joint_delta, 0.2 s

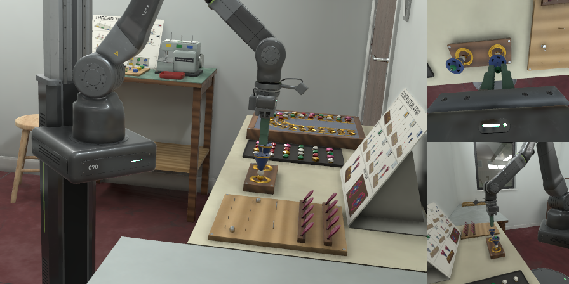R joints -47 38 94 0 49 2, 424 292 122, 0 0 -100, 70 -71 0, 13. Torso joints 462. Base. Camera 1569 -739 538, -77 58 -27, 59 81 6

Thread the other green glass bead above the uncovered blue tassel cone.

R500502502500493500487 B500500500
